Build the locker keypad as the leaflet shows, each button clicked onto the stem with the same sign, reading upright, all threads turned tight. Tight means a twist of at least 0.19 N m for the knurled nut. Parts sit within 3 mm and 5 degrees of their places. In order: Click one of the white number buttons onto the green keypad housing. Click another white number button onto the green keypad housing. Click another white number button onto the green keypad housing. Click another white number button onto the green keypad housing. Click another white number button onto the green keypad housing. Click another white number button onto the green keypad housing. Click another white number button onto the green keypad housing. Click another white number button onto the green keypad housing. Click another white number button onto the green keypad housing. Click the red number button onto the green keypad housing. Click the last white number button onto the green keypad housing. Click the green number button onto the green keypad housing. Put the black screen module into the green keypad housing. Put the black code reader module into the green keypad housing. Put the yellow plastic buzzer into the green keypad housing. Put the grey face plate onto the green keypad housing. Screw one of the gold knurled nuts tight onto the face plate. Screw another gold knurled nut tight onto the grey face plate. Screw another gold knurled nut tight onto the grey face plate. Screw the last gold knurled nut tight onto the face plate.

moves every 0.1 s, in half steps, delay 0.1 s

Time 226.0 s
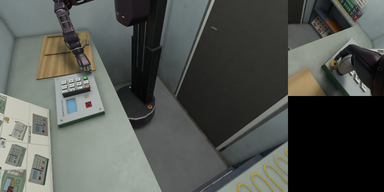C550 R421650421500600500563500422008t513525604i514555606m505536560r492534553l482533549e381577492

R504498499500528500500t507539476i510456470r499500498
R504498499498530501500i510455470m500500497r500500498l501500498
R503498497500528500500
R501498498500524500500m500500497r500500498l500501498
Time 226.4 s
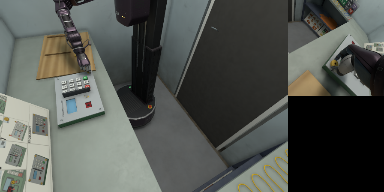C550 R421651422500600500548500412006t509527603i513556605m505536556r492534551l483533546e381579495

R501498498501516502500
Re501502502
Rt513538476m500501499r500501498l500501498
hold
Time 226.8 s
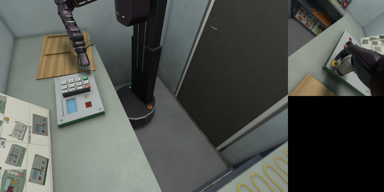C550 R421651422500600500540500408006t508527603i514556605m505536554r492534549l482534545e381581496

hold
R501498498500506500500
R501498498500514500500t513539475i510456471r500501499
R501498498500518500500
